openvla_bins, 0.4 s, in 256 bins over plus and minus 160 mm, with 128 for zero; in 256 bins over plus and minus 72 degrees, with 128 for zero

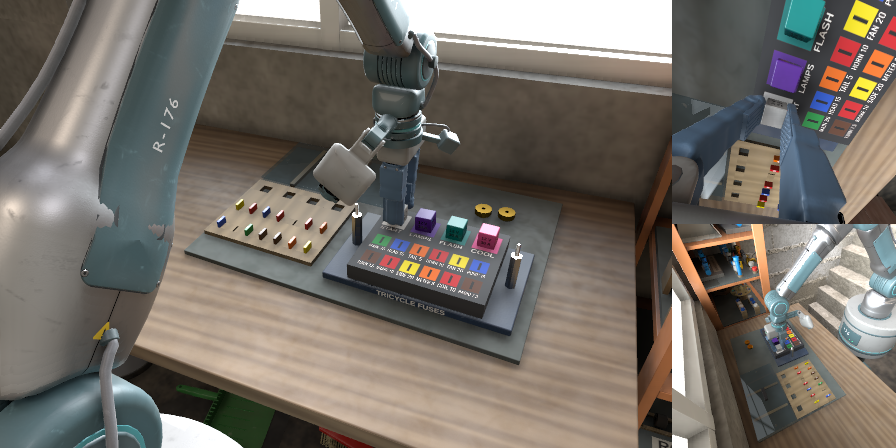R 92 -15 828, 4 80 60, -44 55 -71, 24. Base. Camera 559, -4 -80 -60

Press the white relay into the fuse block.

128 128 127 128 128 129 111 128 128 128
